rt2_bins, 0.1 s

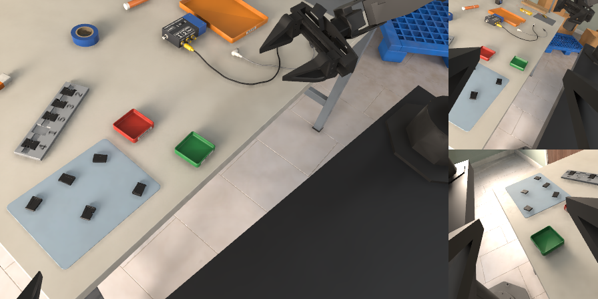R 322 -187 206, 20 94 -28, 98 -20 4, 66. L 243 278 257, 44 -88 -18, -89 -46 6, 66. Camera 67 229 602, 36 -46 -81, -67 -73 12

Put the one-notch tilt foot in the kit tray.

0 130 143 124 122 132 127 0 128 128 128 128 128 128 0
